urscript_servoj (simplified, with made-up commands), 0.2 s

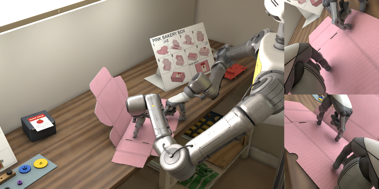R joints 31 52 -75 134 1 -62 76, 461 -88 8, 6 19 -98, 91 39 13, 34, tips 14 15 122, 16 83 124, 7 47 80, -11 44 72. L joints 43 35 -49 106 66 -65 -29, 594 38 18, 14 0 -99, -2 100 -1, 54, tips 11 -3 134, 16 -99 135, 7 -47 80, -10 -44 71. Torso joints 770. Base. Camera 222 1409 1063, 22 -83 -52, -96 -26 2
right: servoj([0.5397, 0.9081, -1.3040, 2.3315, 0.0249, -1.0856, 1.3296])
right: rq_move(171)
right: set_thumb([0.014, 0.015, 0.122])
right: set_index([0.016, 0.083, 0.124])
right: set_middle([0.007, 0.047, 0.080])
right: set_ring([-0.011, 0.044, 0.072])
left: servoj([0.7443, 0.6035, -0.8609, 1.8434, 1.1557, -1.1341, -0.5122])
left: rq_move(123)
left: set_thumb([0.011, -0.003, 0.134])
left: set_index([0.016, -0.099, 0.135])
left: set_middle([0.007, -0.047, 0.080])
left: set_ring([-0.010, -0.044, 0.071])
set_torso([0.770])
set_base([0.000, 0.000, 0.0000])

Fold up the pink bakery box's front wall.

right: servoj([0.5443, 0.9097, -1.2995, 2.3158, 0.0315, -1.0701, 1.3248])
right: rq_move(206)
right: set_thumb([0.015, 0.021, 0.123])
right: set_middle([0.007, 0.046, 0.080])
right: set_ring([-0.011, 0.043, 0.072])
left: servoj([0.7439, 0.5959, -0.8770, 1.8207, 1.1559, -1.1392, -0.5257])
left: rq_move(131)
left: set_thumb([0.011, -0.004, 0.134])
left: set_index([0.020, -0.094, 0.136])
left: set_middle([0.007, -0.047, 0.081])
set_torso([0.769])
set_base([0.000, 0.000, 0.0002])
